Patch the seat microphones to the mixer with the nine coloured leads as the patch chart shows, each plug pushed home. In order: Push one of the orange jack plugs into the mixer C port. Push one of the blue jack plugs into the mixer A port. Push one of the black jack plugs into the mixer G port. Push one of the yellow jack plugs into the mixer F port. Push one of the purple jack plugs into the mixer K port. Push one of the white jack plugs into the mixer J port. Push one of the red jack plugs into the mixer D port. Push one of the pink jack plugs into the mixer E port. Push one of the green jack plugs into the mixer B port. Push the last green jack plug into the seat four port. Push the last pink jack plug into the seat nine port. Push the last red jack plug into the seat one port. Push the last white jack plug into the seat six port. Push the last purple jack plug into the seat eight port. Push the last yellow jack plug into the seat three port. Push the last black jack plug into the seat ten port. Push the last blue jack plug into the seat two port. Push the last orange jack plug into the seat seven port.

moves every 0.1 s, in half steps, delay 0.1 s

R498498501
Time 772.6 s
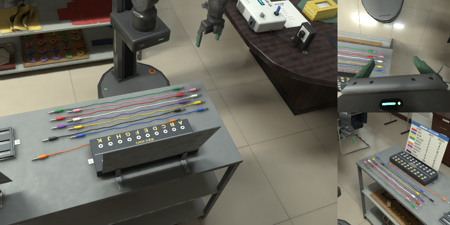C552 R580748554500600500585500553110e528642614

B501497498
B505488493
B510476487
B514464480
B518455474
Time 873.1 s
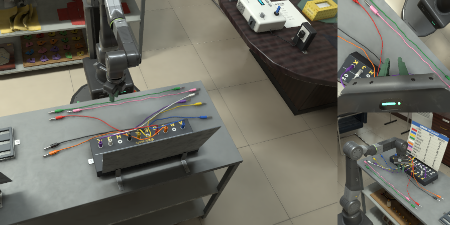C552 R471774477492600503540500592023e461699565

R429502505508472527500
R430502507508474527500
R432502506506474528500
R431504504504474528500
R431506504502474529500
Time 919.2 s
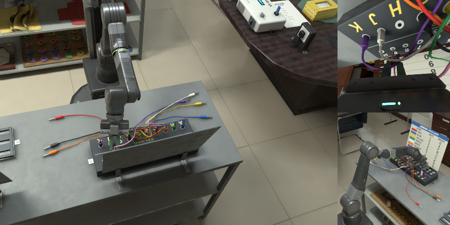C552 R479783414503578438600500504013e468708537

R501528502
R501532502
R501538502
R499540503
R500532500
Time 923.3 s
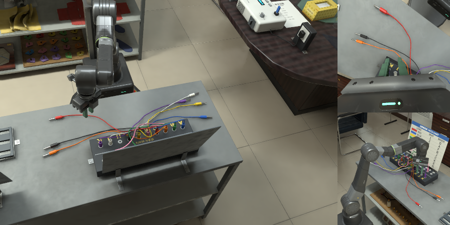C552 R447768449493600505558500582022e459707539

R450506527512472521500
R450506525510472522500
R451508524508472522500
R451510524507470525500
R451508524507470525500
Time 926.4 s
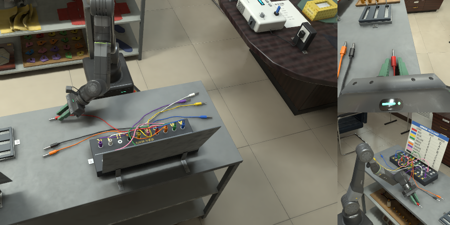C552 R409804468427562472464500593022e455703548

hold
R501500502500500500478
hold
hold
hold
hold
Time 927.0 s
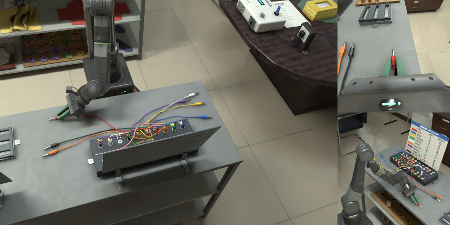C552 R409804468427562472464500593013e455703548

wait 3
R503480501
R503458503
R506440504500504496500
R507428506503510490500
R512414508506516483500
R519404510507520478500
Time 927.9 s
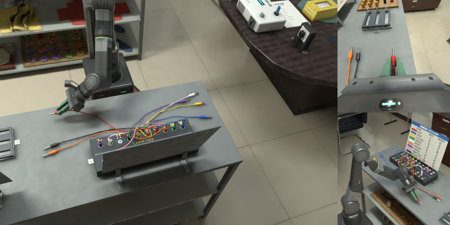C552 R410793469428565475467500594013e456700556

R536402512506520476500
R552408513505522475500
R573422513505522475500
R588438514505524475500
R602454516505524473500
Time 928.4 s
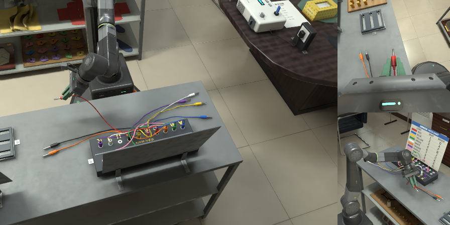C552 R422769472441580490485501599013e457698565

R608466515502524471500
R613474516500524472500
R614480515501524474500
R614486515499524475500
R614490513498524473500
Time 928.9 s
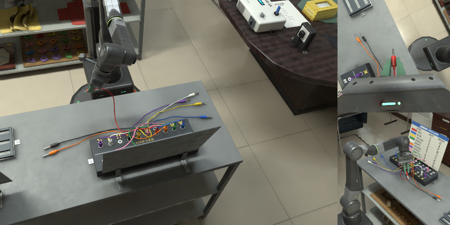C552 R451759475462592502506500600013e460699565

R616492513496524472500
R616494513494522472500
R617496510495522474500
R616496508493524475500
R617496504492524473500
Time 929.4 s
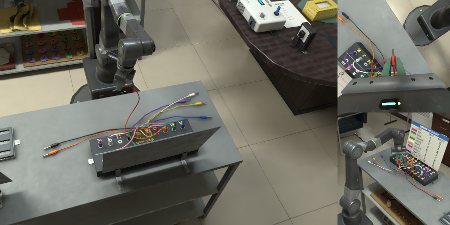C552 R482757478486599503526500597013e464699565

R616494502490524474500
R616496495491524476500
R616496491489524476500
R613496484487524475500
R612494473485524476500
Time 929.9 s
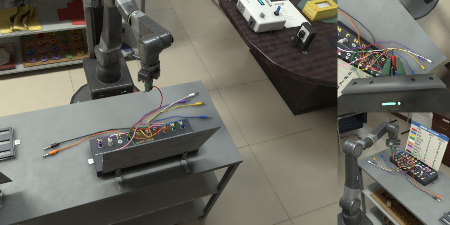C552 R513756478508600496546500589013e469700564

R606496458485522478500
R600498442485522478500
R585500424483524478500
R573500409482524479500
R566502403482524479500
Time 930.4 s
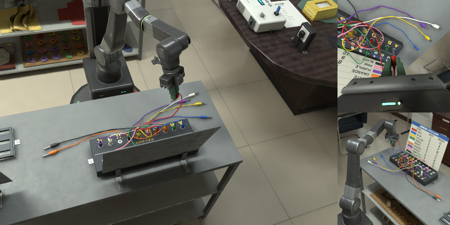C552 R541754465525595479563500578013e478703557

R562506402480524480500
R556524409480524480500
R546546423479522482500
R529572451479520484500
R511586479482518487500
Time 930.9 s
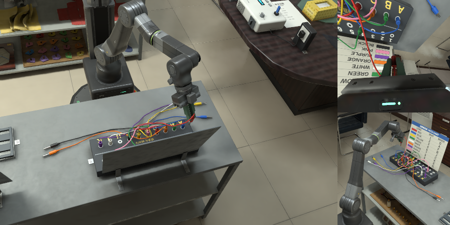C552 R557759441534584458577500563013e488710545

R499584496
R495574504495504498500
R494556507
R495538508
R496518506
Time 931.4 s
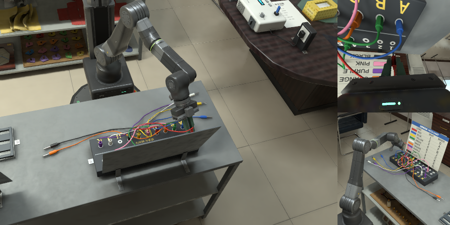C552 R558779439535578448582501557013e490710545

hold
hold
hold
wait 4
R496500501502500499500
R496504501504500499500
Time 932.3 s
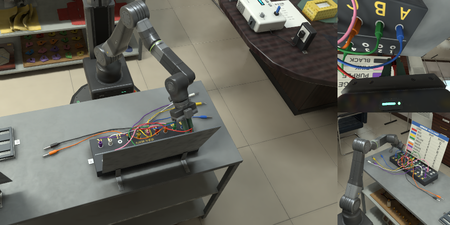C552 R558782440535578448582500557013e490710545

R498506501
R498508501
R498514501
R498522501
R498528501
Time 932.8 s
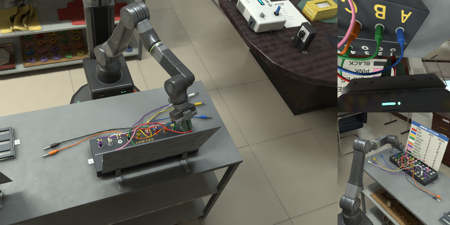C552 R558785440536579450582499557013e490711544

R497532503
R498538501
R497538503
R498536501
R498518501
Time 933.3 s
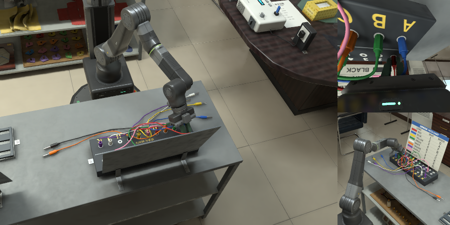C552 R558791440537577448582499557014e491712543

R498506501
R498496501
R498494501
hold
hold
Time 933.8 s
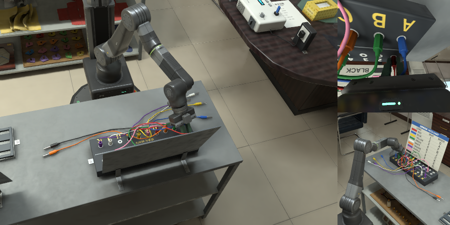C552 R558791440535579450582499557014e491712543

hold
R497494503500500500510
R497494503500500500509
hold
hold
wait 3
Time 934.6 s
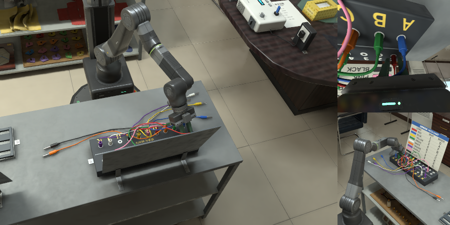C552 R558790440536579450582499557023e491712543

hold
hold
R491484510
R484468521501502502500
R481456530506510504500
R483456534514518508500
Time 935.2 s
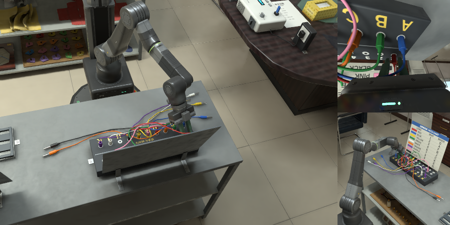C552 R556787442535579450583500556023e489710545

R485456535519524512500
R487458539522526513500
R487462541523528511500
R490462542525528510500
R491462544524528508500
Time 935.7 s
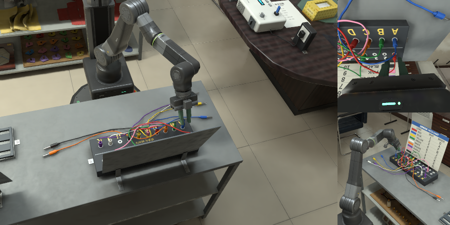C552 R553776452517589459593499537023e489708550

R493466545524526508500
R497472550525526505500
R500478551525528505500
R502484552527528503500
R508490555526526501500
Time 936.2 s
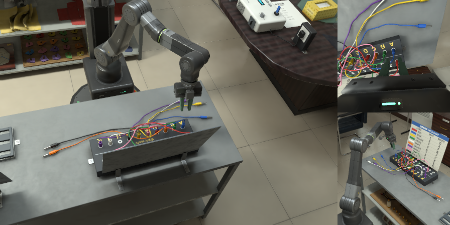C552 R552768464503597478599500512023e493710550

R511494553526526501500
R514496555526526501500
R513500553527528498500
R513502553526528495500
R512504551526526495500
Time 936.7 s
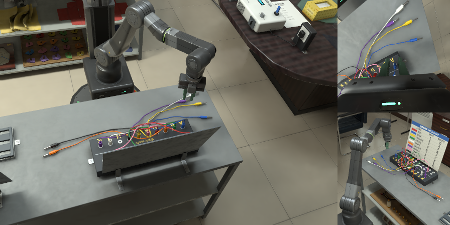C552 R555767478500600501599500487023e496711549

R515504552526526495500
R516508549525528493500
R516508549524528491500
R516508549524526489500
R516508548523526487500
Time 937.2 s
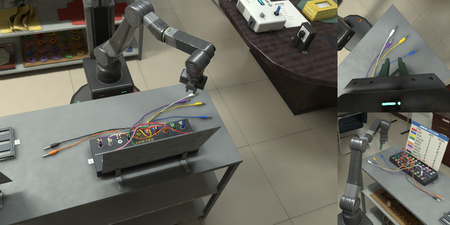C552 R560769492509597523593500462023e495711549

R516512548523528487500
R516514548523528487500
R516514548522526485500
R515516546520526484500
R514520544519528482500
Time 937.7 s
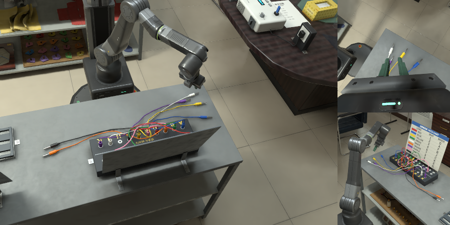C552 R565773504528588538580501440023e489707553

R513524540519528482500
R509530535516528481500
R509536531516526479500
R506542521516526479500
R502546512514526480500
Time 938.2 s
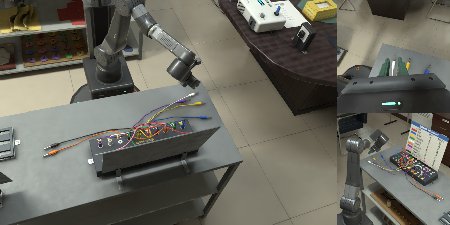C552 R569781514552574542562500422023e482704558

R500548504511524483500
R496546501508518486500
R498540501505510492500
R498530501
R498516501
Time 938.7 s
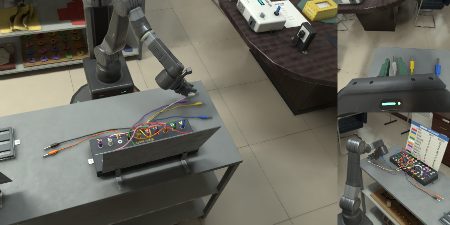C552 R569793516569562537547500412023e481704556

hold
hold
R493514498
R490528497
R492532496
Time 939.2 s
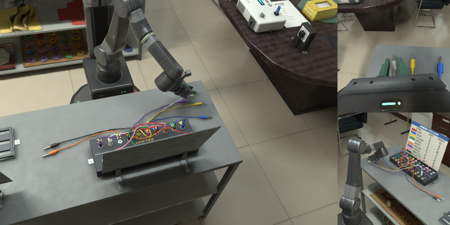C552 R569797516569562537547500412023e482705555

R496528500
R499522503
R499514503
R498506501
hold
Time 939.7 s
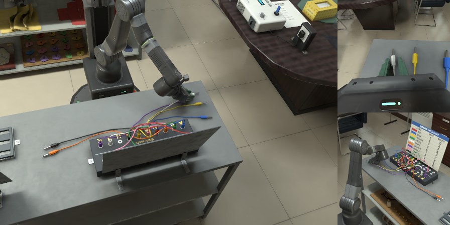C552 R568804515569562537547500412023e485706551

hold
R499498503500498500477
hold
hold
hold
hold
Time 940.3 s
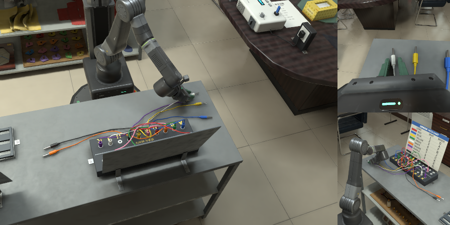C552 R568804515569562538548500412019e485706551

hold
hold
hold
R496480500
R495458498
R491438499495496504500
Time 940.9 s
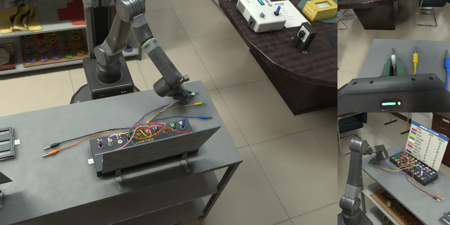C552 R568803515569562538548501412014e484706552

R489428500492490512500
R487414499488484519500
R483406495485480523500
R473402491482478526500
R464406483482478526500
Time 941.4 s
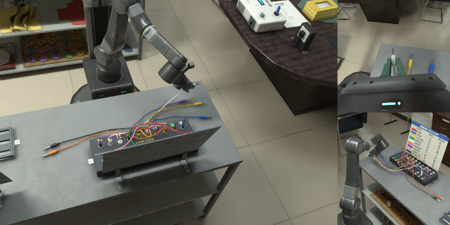C552 R565782514556573539557500418014e479702560

R449418472479478525500
R436432460479476523500
R424446451479476523500
R416460446478476521500
R410472442476476522500
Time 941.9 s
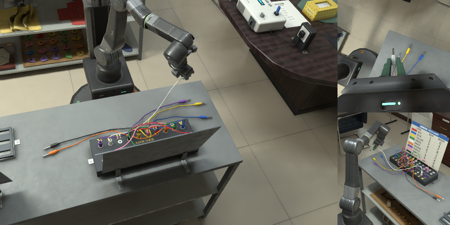C552 R551762506530590532573500431014e477701562

R409480438473476521500
R408486436473478519500
R409490433473478519500
R413492428472476517500
R419492421472476517500
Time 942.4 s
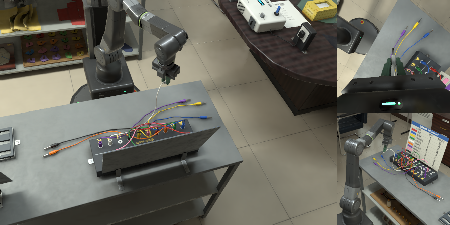C552 R527756489509599513585500448014e474701561

R425492413471476515500
R435494407469476514500
R452496398468476512500
R469496392468478512500
R486500388469478509500
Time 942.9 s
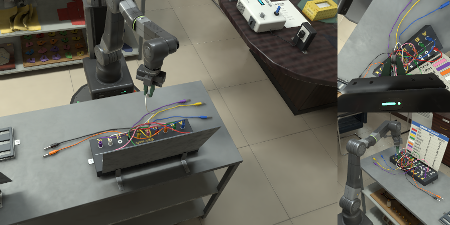C552 R509754465496599487595500467014e473702557

R499502387467476508500
R504504385466476506500
R507508386467476504500
R506526395467476504500
R505546409467476502500
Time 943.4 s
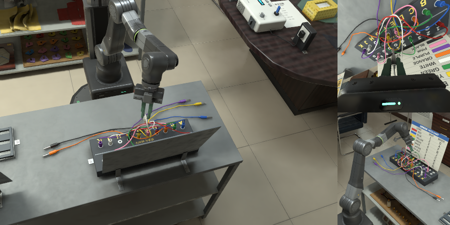C552 R508754435495591459599500487014e478707545

R504570443468478501500
R501588474472482500500
R499586496483488500500
R498574505
R496558508
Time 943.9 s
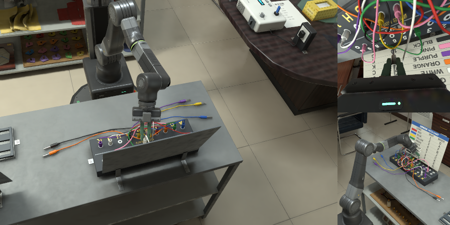C552 R509772422502578438600501504014e477707543

R497542510
R496520508
hold
R499500503
hold
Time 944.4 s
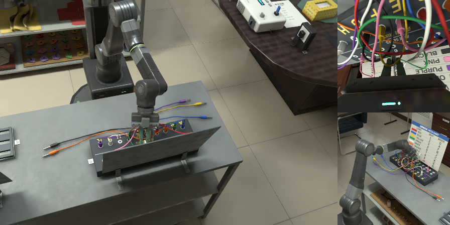C552 R508781423502578438600501504014e478708542

hold
hold
R499500503499500498500
R499504503501500497500
R499506503
R499508503
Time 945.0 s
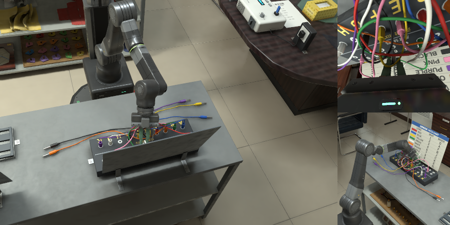C552 R508782423503578438600500504014e478708542

R499514503
R499522503
R498530501
R499534503
R500540500
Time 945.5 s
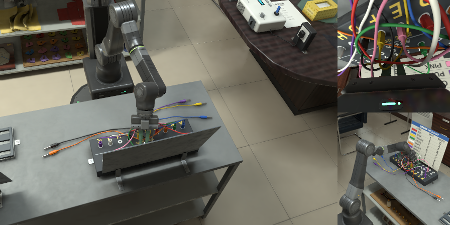C552 R508786423503578438600500505014e478708541

R499542503
R498536501
R498520501
R498506501
R498496501
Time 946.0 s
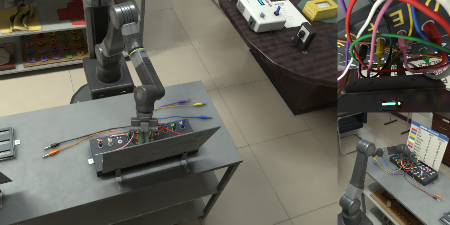C552 R508790423503578437600499505014e479709540

R498494501
hold
hold
hold
R500494500498500501510
R500494500498500501509
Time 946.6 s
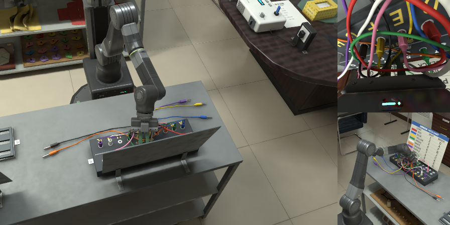C552 R508790423503579439600500504014e479709540

hold
hold
hold
hold
hold
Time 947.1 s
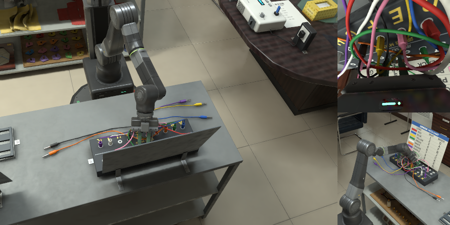C552 R508789423503579438600500504023e479709540

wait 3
R499500503
hold
hold
R497484514
R496466529
R494450541508508499500
